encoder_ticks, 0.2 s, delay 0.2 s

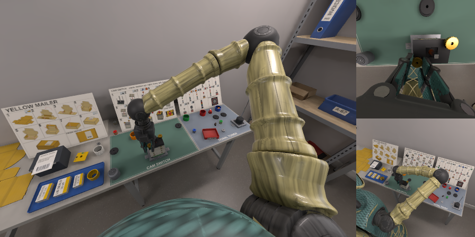R joints 121 31 62 130 -75 -66 -75, 516 -21 131, -1 0 -100, -27 -96 0, 23. Torso joints 541. Base. Camera 129 -31 637, 70 -27 -66, -36 -93 0
3424,2402,2753,3525,1195,1302,1193,23,541,0,0,2048

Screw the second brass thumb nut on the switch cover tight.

3471,2369,2705,3515,1226,1350,1728,18,540,0,0,2048
